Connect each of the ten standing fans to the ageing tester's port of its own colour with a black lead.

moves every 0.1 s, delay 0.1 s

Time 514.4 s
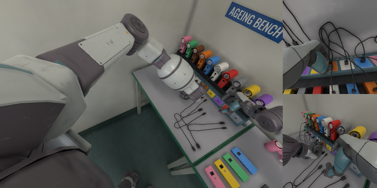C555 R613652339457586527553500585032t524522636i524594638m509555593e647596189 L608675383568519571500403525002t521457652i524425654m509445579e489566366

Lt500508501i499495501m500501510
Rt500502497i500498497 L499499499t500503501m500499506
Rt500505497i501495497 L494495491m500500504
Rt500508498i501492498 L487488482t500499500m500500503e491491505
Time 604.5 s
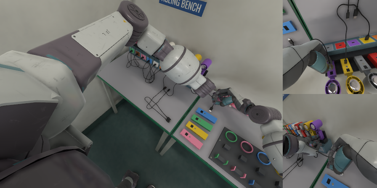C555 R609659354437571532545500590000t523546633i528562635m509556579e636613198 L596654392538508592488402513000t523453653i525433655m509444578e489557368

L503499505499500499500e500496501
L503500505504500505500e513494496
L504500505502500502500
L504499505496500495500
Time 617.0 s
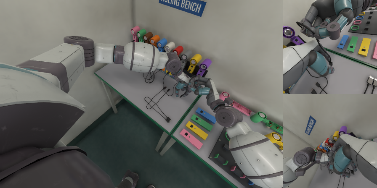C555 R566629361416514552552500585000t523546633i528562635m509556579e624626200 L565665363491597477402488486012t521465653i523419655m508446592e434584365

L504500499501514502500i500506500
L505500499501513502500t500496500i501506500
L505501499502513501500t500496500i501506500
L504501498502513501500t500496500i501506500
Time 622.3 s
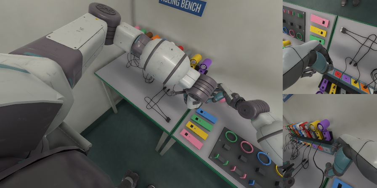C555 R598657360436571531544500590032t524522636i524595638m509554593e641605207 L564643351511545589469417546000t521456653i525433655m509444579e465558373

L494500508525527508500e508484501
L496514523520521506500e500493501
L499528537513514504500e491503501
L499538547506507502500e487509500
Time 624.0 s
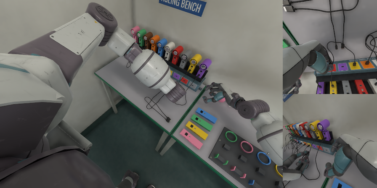C555 R598657360436571531544500590032t524522636i524595638m509554593e641605207 L562665383538520590489404526000t521456653i525433655m509444579e459560373

L496500503
L491501507
L487502511
L484503514e486495502
L484504517
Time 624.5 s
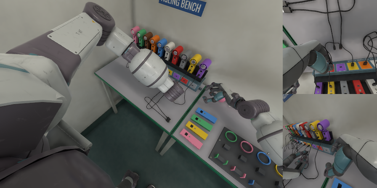C555 R598657360436571531544500590032t524522636i524595638m509554593e641605207 L558665386538520590489404526000t521456653i525433655m509444579e454559373

L486506520
L495510521
L504514520
L513515518
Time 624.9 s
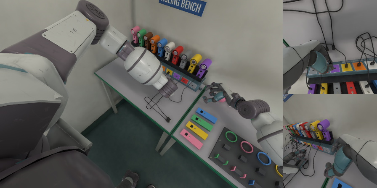C555 R598656360437571531544500590032t524522636i524595638m509554593e642605207 L554668394538520590489404526000t521456653i525433655m509444579e452560373

L516513517
L515509514
L511507511
L507504509
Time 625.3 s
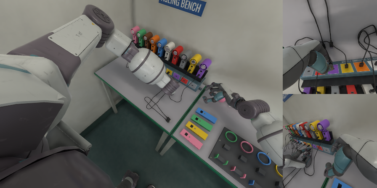C555 R598657360436571531544500590032t524522636i524595638m509554593e641605206 L560673400538520590489404526000t521456653i525433655m509444579e457563372

L504503507
hold
hold
hold
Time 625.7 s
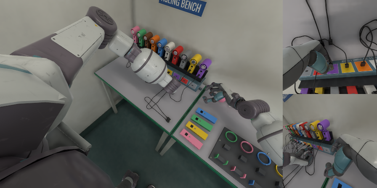C555 R598657360436571531544500590032t524522636i524595638m509554593e641605206 L561674402538520590489404526000t521456653i525433655m509444579e458563372

hold
hold
L501500502
L503500503499500499500
L504499504
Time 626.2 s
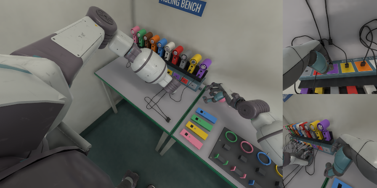C555 R598657360436571531544500590032t524522636i524595638m509554593e641605206 L562674403538520590489404526000t521456653i525433655m509444579e458563372

L503499503499499498500
L502499502
L502500502e503498500
L502500503
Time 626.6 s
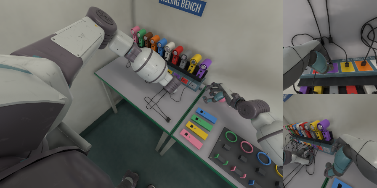C555 R598657360436571531544500590032t524522636i524595638m509554593e641605206 L563674404538520590487405527000t521456653i525433655m509444579e458563372

L503500503
L502501502
L502500502
L502499503
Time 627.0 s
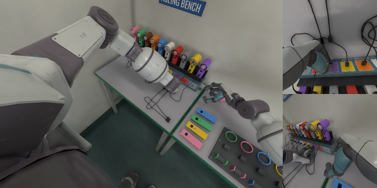C555 R598657360436571531544500590032t524522636i524595638m509554593e641605207 L564674405538521590487405527000t521456653i525433655m509444579e459563372

L503499503
L503500504
L503500504
hold
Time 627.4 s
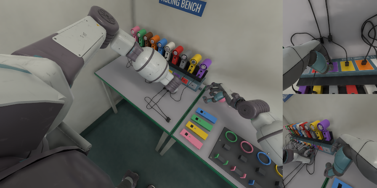C555 R598656360436571531544500590032t524522636i524595638m509554593e642605207 L564674406538521590487405527000t521455653i525433655m509444579e460563372

hold
L502500503502501502500t502479493i503521492
L503501504503501503500t503472489i505529487
L503500504499500499500t504471488i506530486
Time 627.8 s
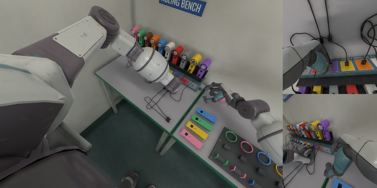C555 R598656360437571531544500590032t524522636i524595638m509554593e642605207 L564674406538520590489404526000t521455653i525433655m509444579e461563372

L503500504495499494500t504470488i506530486
L502501504499500498500
L502502504504501504500
L504501504501501502500
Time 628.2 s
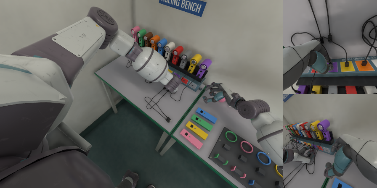C555 R599656360437571531544500590032t524522636i524595638m509554593e642605207 L565675406538520590488404526000t521455653i525434655m509444579e461563372

L504500504496500496500
L502500505499500498500
L502501505504501504500
L504500504501500502500e508497500
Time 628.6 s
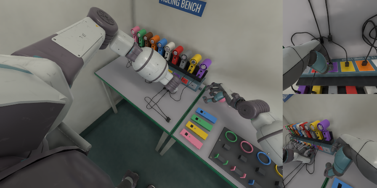C555 R599656360437571531544500590032t524522636i524595638m509554593e642605207 L565675406538520590487404526000t521455653i525433655m509444579e461564372

L504499504496499496500e496497501
L503500505499500498500
L502501505504501504500
L503501505503501504500
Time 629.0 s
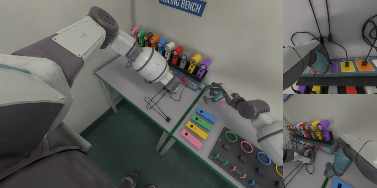C555 R598656360437571531544500590032t524522636i524595638m509554593e642605207 L565675406538520590487404526000t521455653i525433655m509444579e461563372

L504500505499500499500
hold
hold
hold
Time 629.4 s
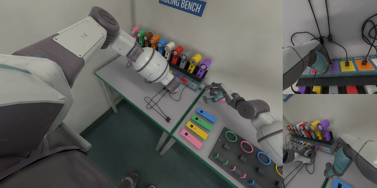C555 R598656360437571531544500590032t524522636i524595638m509554593e642605207 L565675406537520590487405527000t521455653i525433655m509444579e461563373

hold
L503501505503501504500t504466485i507535483
L503502506505501506500t505462483i508538480e509505498
L503502506500500500500t505462482i508539479e493512498
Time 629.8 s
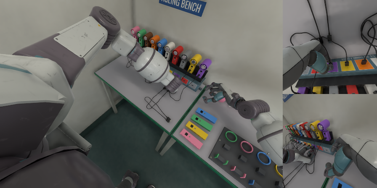C555 R598656360437571531544500590032t524522636i524595638m509554593e642605207 L565675407537519591491403524000t521455653i525433655m509444579e462564372

L503501506495499494500t505461482e482511499
L502501505498500498500i508540479
L503501504505502505500
L505501504502501502500
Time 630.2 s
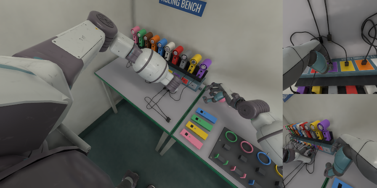C555 R598656360437571531544500590032t524522636i524595638m509554593e642605207 L565675407538519591490404525000t521455653i525434656m509444579e460566372

L505500504495499495500
L503500505498500498500
L503501504505501505500
L504501504502501502500
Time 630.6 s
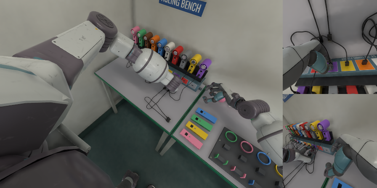C555 R599656360437571531544500590032t524522636i524595638m509554593e642605207 L566675407538519591489404524000t521455653i525434656m509444579e460567372

L504500505495499495500
L503500506498500499500
L503501506505501506500
L504501506502501502500
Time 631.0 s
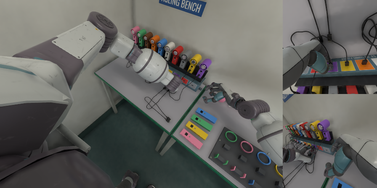C555 R599656360437571531544500590032t524522636i524595638m509554593e642605207 L565675407537519591490404524000t521455653i525434656m509444579e461567372

L504500506495499494500
L504500506498500498500e500497500
L504501506505501506500e516496500
L506501506502501502500e509497500
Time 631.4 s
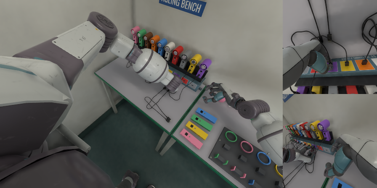C555 R599656360437571531544500590032t524522636i524595638m509554593e642605207 L566675407537519591490404524000t521454653i525433656m509444579e461566372

L506500506495500495500
L505500507498500498500
L505501507504501505500
L506501507502501502500
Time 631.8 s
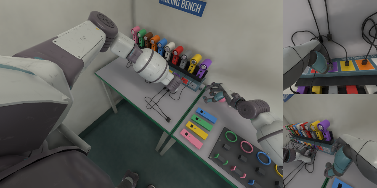C555 R599656360437571531544500590032t524522636i524595638m509554593e642605207 L566675407537520591488404526000t521455653i525434656m509444579e459566372

L506500507495500495500
L505500508496500496500
L505500508501500501500
L506501507503501503500
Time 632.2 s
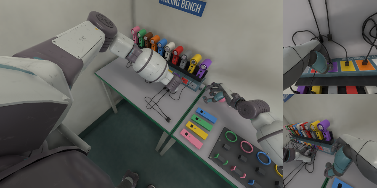C555 R599656360437571531544500590032t524522636i524595638m509554593e642605207 L566675407537520590487405527000t521454653i525434656m509444579e460567372

L506501507
hold
hold
L504500506499500499500
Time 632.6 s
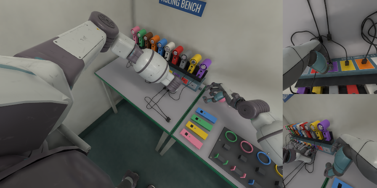C555 R598656360437571531544500590032t524522636i524595638m509554593e642605207 L565675407538520591488404526000t521455653i525434656m509444579e460567372

L502500503498500498500
L501500502
L500500500
L499500499
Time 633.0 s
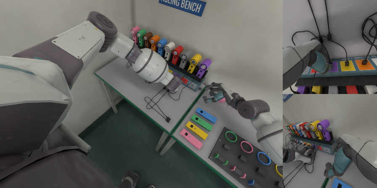C555 R598657360436571531544500590032t524522636i524595638m509554593e641605207 L565675407538520590487405527000t520455653i525434656m509444579e458567372

L499500498
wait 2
L499500499t505466486i507535483m500500499
L500500500t505469487i506532485
Lt504478492i504522491m500501503
Lt502495497i501502497m500502509
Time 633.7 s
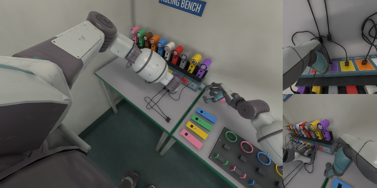C555 R598657360436571531544500590032t524522636i524595638m509554593e641605207 L565675407538521590487405527000t520455653i525433656m509444579e457567372

Lt501508500i498488499m500501508
Lt501510500i498486499m500501510
Lt501510501i498486500m500500507
L500500500t500504500i499495500m500500504
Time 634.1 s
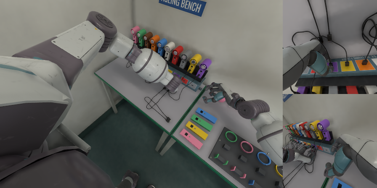C555 R598657360436571531544500590032t524522636i524595638m509554593e641605207 L565675407538521590487405527009t521463653i523421654m509446590e457567372

hold
Rt500502497i500498497 L500500498t500499500i500501500m500500501
Rt500505497i501495497 L497495490
Rt500508498i501492498 L494488479
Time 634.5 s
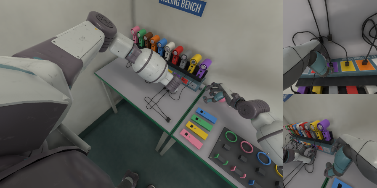C556 R598657360436571531544500590029t524524634i524592636m509554593e641605206 L564674405538521590487405528012t521465653i523419654m509446593e457566372

Rt500510499i501491499 L490478470e489488503
Ri501490500 L486469465e485482504
Ri501495500 L481459464
Rt500506500i500495500 L475453465500499500500
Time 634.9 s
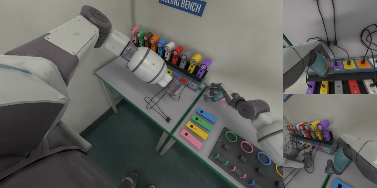C555 R598657360436571531544500590013t524534633i526581635m509554593e641605207 L559663392538521590487405528012t521464653i523419654m509446593e450560373

Rt501500500i500499500 L471451467497495497500
Rt501498499i501496499m500500499 L469455469494489493500e465483500
Rt500497500i500499500m500501500 L468468474489481488500e465493497
Rt499502500i500498500 L470480480485475484500
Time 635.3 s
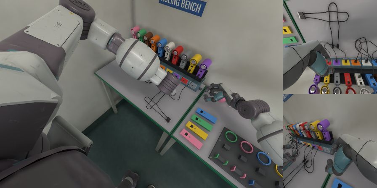C555 R598657360436571531544500590012t525534633i526578635m509554592e641605207 L546645379528526593474409533012t521464653i523419654m509446593e436553373

Rt500504500m500500501 L471491486482471482500
Rt500505500 L473495489481471481500
Rt500501500i500499500 L473497491482471481500
Rt500503498i501495498m500500497 L474497492482471481500
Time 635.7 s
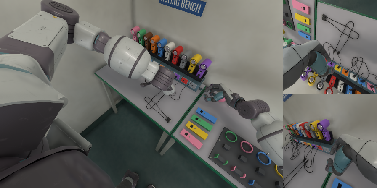C556 R598657360436571531544500590007t524538633i526577635m509554593e641605207 L534643374500546589438430536012t521464653i523419654m509446593e421558369

Rt500501500i500500501m499500500 L474498493482471482500e462504488
Rt500502500i500499500m499500500 L474498494482472482500e461501486
Rt500500501i500502501m500500501 L474499494482472481500e458501483
L473498494482472481500
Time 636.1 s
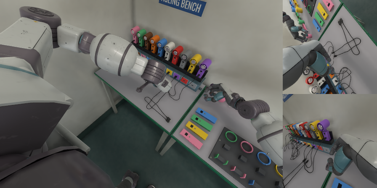C555 R598657360436571531544500590005t524540633i527575635m508554592e641605207 L522643370482569570412457520012t521464653i523419654m509446593e405559363

L472499494482471481500
L471499495482471481500
L471500495481472481500
L470499495481472482500
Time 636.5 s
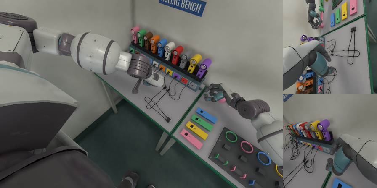C555 R598657360436571531544500590005t524539633i527576635m508554592e641605207 L511644366480589541402484488012t521464653i523419654m509446593e386558353

L470500495482472482500
L469501495482471481500
L469501495482471481500
L468501494482472481500
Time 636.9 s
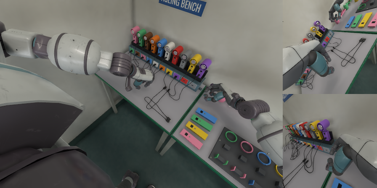C555 R598657360436571531544500590005t524539633i527576635m508554592e641605206 L499644363495599511413501452012t521464653i523419654m509446593e369553340

L469501493482472482500
L470502493483473483500
L474502495485477485500
L478502496488481487500
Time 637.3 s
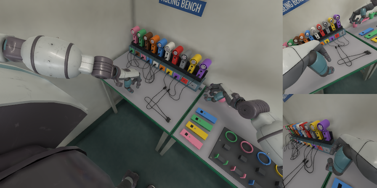C555 R598657360436571531544500590005t524539633i527576635m508554592e641605207 L488644359519598490437504423012t521464653i523419654m509446593e357545327

L485502497491486491500
L490501497494491494500
L495501499497496497500
hold
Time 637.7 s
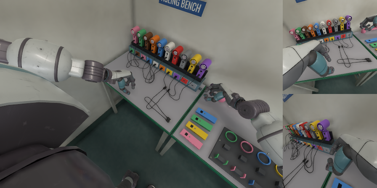C555 R598657360436571531544500590005t524539633i527576635m508554592e641605207 L484644358531594484449502414012t521464653i523419654m509446593e353541322

hold
hold
R492493500501497498500t500499500i499502500 L494502510500498500500
R482487500502493495500t500498500 L486505521500497500500
R468485500503487492500 L477507533500496500500
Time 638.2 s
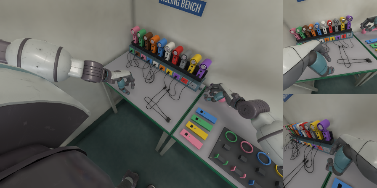C555 R596655360437571530542498591006t524539633i526577635m508554592e642604207 L482645361531594485451502413012t521464653i523419654m509446593e353541322

R457489499503482489500t500499500i500501500 L471510541500495500500
R447493500504478486500e502491524 L466511548500494500500
R441496499505475485500e500492529 L464511553500493500500
R438499499506474484500e498494533 L463511554500493500500
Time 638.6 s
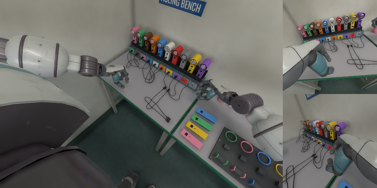C555 R578651359443580519516488598008t524538633i526579636m508554592e642601216 L470649378532594486457502410012t521464653i523419654m509446593e352539321

R437501498505474484500 L464512552500493500500
R437502498505474484500 L469510545501494500500
R437502498505473485500 L475507537501495500500
R436505498505473485500 L482505526501497501500
